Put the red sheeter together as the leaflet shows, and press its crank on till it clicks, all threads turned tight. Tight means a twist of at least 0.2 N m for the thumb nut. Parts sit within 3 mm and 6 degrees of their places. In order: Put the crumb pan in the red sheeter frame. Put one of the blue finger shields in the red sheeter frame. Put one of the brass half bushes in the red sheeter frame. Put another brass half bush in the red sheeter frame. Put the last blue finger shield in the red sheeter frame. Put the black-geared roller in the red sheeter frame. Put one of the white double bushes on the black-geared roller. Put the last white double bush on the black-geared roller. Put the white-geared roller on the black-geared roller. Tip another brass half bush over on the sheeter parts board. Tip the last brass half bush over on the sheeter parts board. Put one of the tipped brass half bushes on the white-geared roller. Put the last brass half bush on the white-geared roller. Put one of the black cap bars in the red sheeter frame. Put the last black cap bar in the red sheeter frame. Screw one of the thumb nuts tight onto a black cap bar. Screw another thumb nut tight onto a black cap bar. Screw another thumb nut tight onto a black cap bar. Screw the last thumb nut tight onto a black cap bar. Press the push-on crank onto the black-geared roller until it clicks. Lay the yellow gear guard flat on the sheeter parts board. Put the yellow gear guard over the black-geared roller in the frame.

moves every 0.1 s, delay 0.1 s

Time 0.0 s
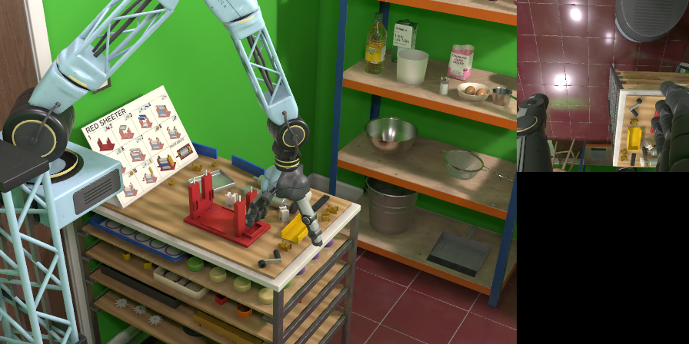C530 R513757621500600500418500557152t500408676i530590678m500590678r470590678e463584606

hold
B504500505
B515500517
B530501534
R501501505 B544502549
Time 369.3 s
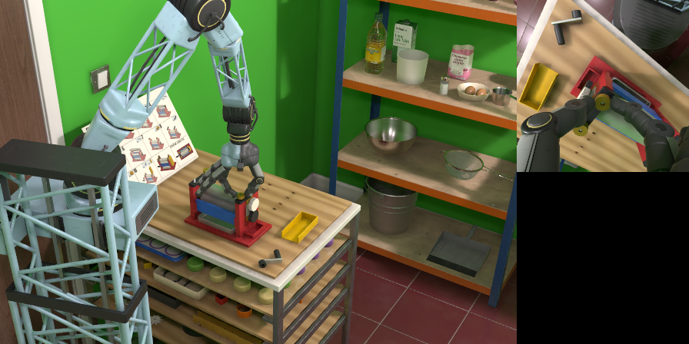C530 R482788712500600500400500508020t500477676i530624657m500520678r470624657e461621653

R500500500500554500500t500510496i500492506r500492506
R500500500500557500500t500511496i500492506m500484494r500492506
R500499500500557500500i500492506r500492506
R500499500500558500500i500492505r500492505
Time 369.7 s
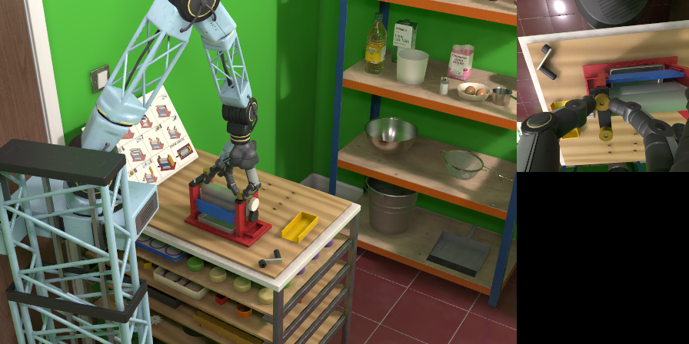C530 R482788712500600500433500574017t500478675i530615664m500519677r470614665e455619661

R500500500500559500500i500492505r500492505e486496519
R500500501500559499500i500492505r500492505
R500499501499559499500i500492505r500492505
R500499501499559500500i500492504r500492505
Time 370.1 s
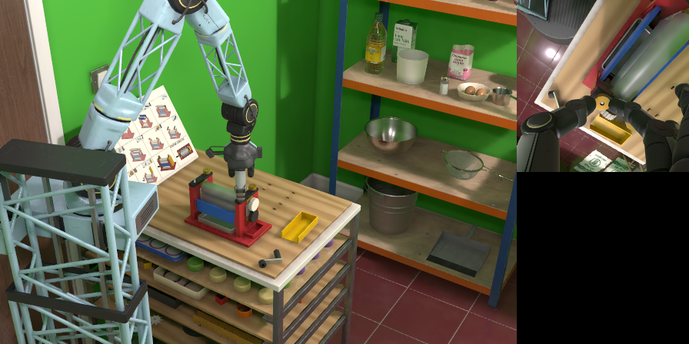C530 R482788712500600500509500600017t500478675i530605671m500518677r470605671e449617669

R500500500500560500500i500491504r500493503
R500500500500560500500
R499500501500559500500
R499500501500559500500i500498501m500485495r500498501
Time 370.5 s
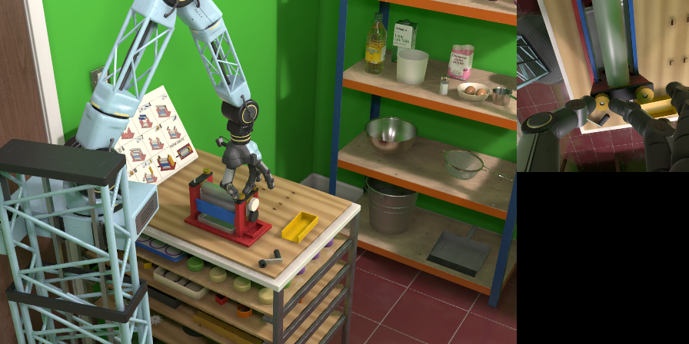C530 R482788712500600500580500560017t500478675i530596675m500518677r470597675e443616677

R500500500500559499500e486500517
R499500501500559499500
R499500501500560500500
R499500501500560500500
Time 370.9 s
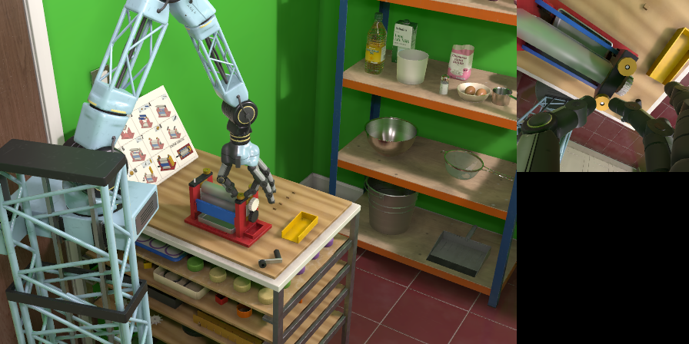C530 R482788712500600500598500481017t500478675i530595676m500519678r470595676e437616684

R500500501499559500500
R499500501499559500500
R499501501500559500500
R499501501500558500500t500509497m500483493
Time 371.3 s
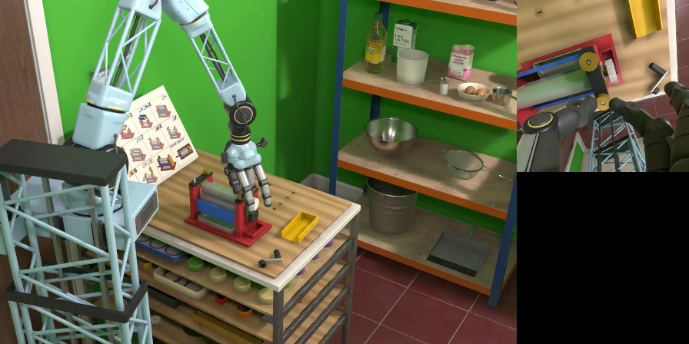C530 R482788712500600500551500414016t500480674i530595676m500519678r470595676e431617692

R499501500499557500500
R499501501499556500500t500507498m500484494e485507521
R499501501499556500500t500504499i500501500m500488496
R499501500500556500500t500501500i500505498m500491497r500505498
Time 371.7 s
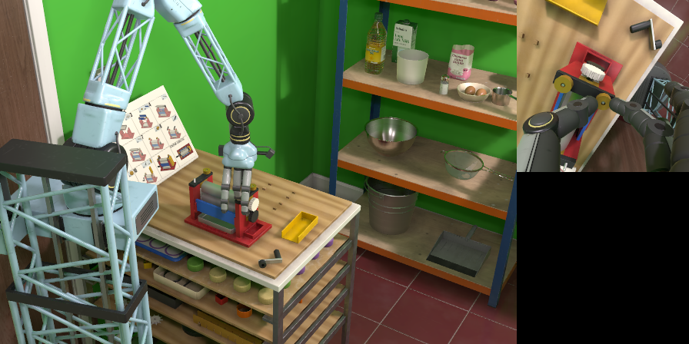C530 R482788712500600500474500404016t500481674i530595676m500520678r470595676e424619701

R499501501500552500500i500508496m500492497r500508496
R499502501500535500500i500510495r500510495
Ri500509496r500508495
R500501501499502500500i500506497r500506496
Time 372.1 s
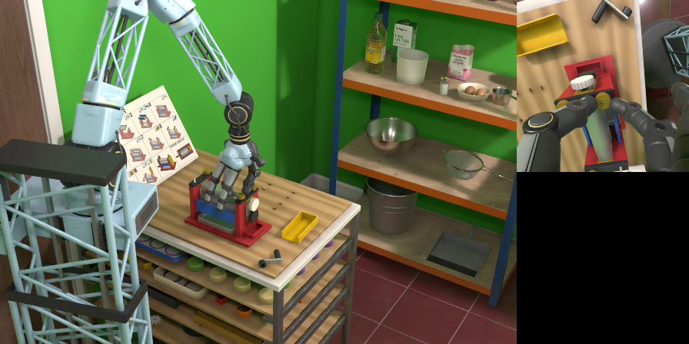C530 R482788712500600500423500436016t500480675i530604672m500520678r470603672e419622708

Ri500503498r500504497
hold
Ri500502498r500503499
Rt500501500i500501500m500495499r500501500
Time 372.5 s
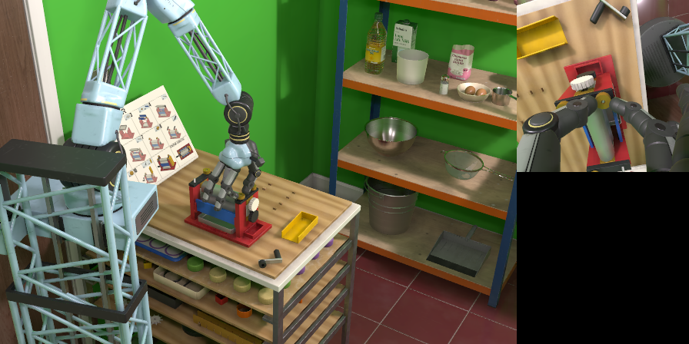C530 R482788712500600500423500436016t500480675i530608669m500520678r470608669e418622709

R500501500500498500500t500501500i500499501m500499500r500499501
R500500500500492500500t500499500m500501500r500497501
R500500500500483501500
R500499500500471501500t500498500m500501500
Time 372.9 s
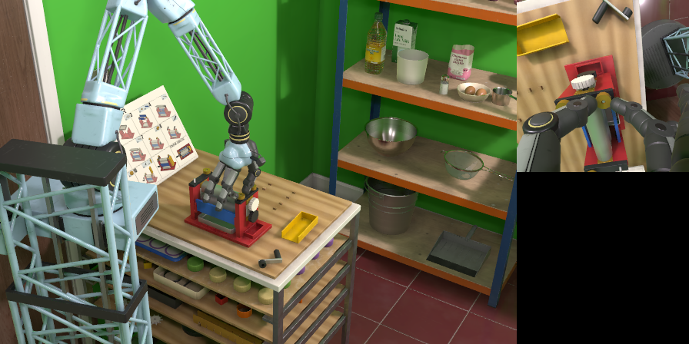C530 R482788712500600500427500432019t500480675i530608670m500521679r470607670e418622708

R500499499500457500500t500498500
R500499499500448500500t500495500m500504500
R500499499500444500500t500496500m500504499
R500500500500443500500i500504497r500504498
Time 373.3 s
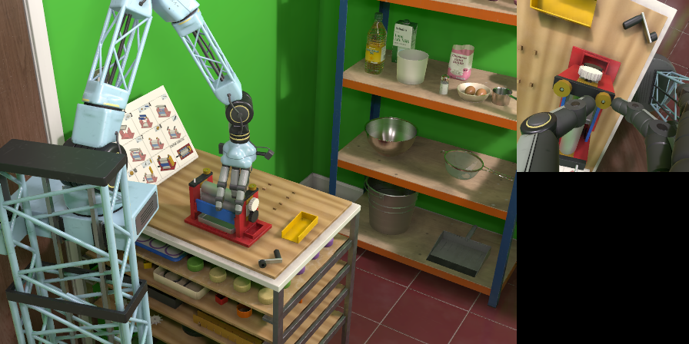C530 R482788712500600499479499402024t500476675i530608670m500524678r470607669e422620702

R500500500501442500500t500497501i500510493r500510494
R500500500500442501500i500513491r500513491
R500499500500442501500i500511491r500511492
R500499500500442500500i500507494r500508494
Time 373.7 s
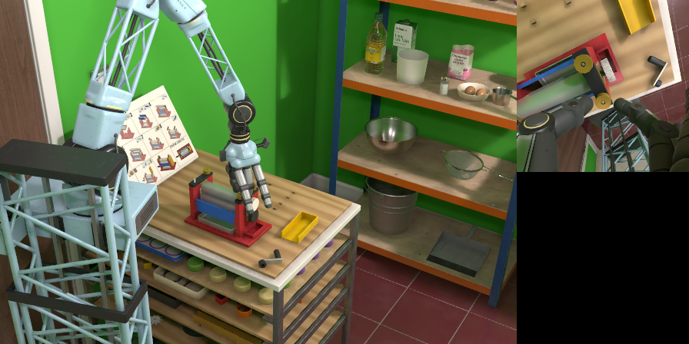C530 R482788712500600500557500418029t500473676i530619662m500526678r470618663e429617694

R500500500501442500500t500499500i500503497r500505496
R500500499500441500500i500503497e518497477
R501500500500440501500i500503497
R500500500500439501500r500502498
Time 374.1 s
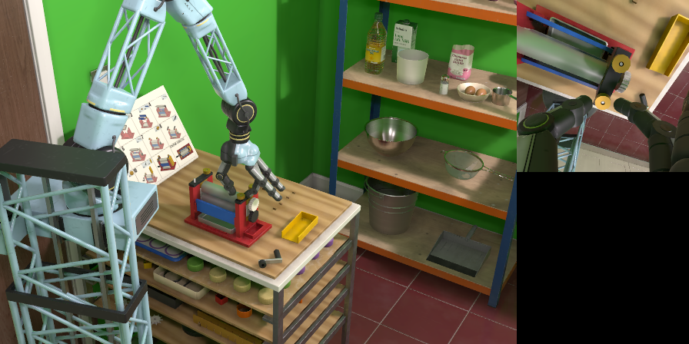C530 R482788712501600500599499487030t500473676i530619662m500526678r470623659e435616686

R500500500500440501500i500506495
R500500500501440500500i500507494
R500500500501440500500i500507493
R500500500500440500500i500503497
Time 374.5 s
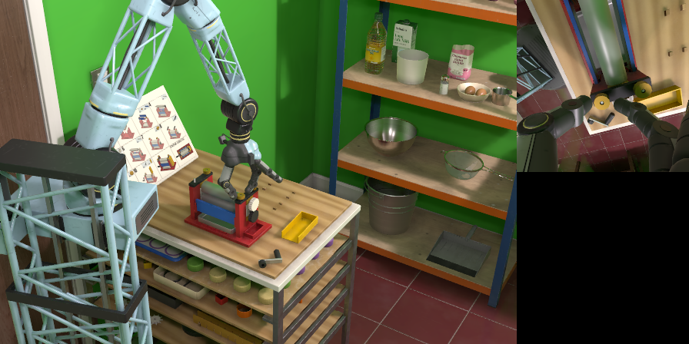C530 R482788712500600500575500566030t500472676i530623659m500526678r470623659e441615678

R500500500500441501500i500502498
R500500501500441501500i500504496
R500500499500442501500
R499500499500443500500
